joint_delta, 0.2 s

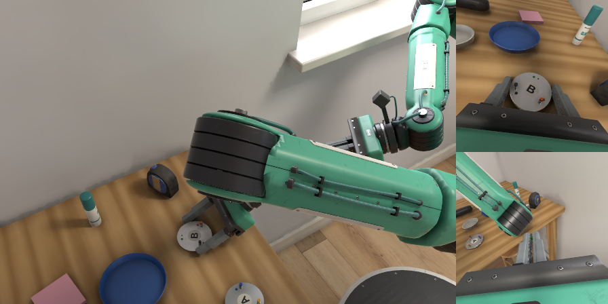R joints 97 -5 -99 124 20 -72 -83, 370 260 996, 55 75 -37, 80 -60 -2, 5. L joints -46 129 8 130 50 -92 -23, 430 535 867, 18 84 -52, 98 -21 0, 74. Torso joints 543. Camera -17 772 1645, 56 -40 -73, -58 -81 0

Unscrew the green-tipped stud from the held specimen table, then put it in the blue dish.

R500500500500500500500495 L502500500500502501498490
